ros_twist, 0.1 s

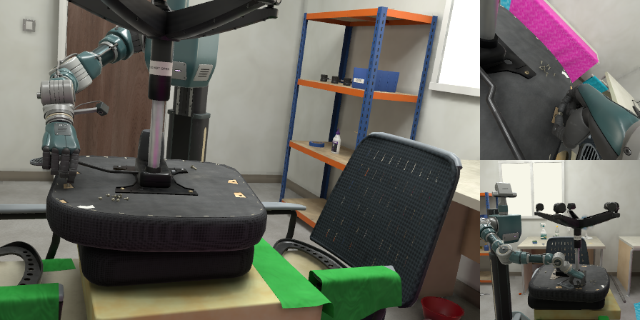R 696 140 823, 6 6 -100, 65 76 9, 0, tips 18 35 106, 19 55 108, 7 44 74, -10 41 66, -21 40 60. Camera 1526 888 1144, -91 -37 -21, -40 91 11

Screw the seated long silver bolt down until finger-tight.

twist: {linear: {x: 0.000, y: 0.000, z: 0.000}, angular: {x: 0.00, y: 0.00, z: 0.00}}
gripper: {position: 0.001}
thumb: {thumb_x: 0.005, thumb_y: -0.026, thumb_z: 0.000}
index: {index_x: -0.006, index_y: 0.036, index_z: 0.005}
middle: {middle_x: 0.000, middle_y: 0.000, middle_z: 0.000}
ring: {ring_x: 0.000, ring_y: 0.000, ring_z: 0.000}
little: {little_x: 0.000, little_y: 0.000, little_z: 0.000}
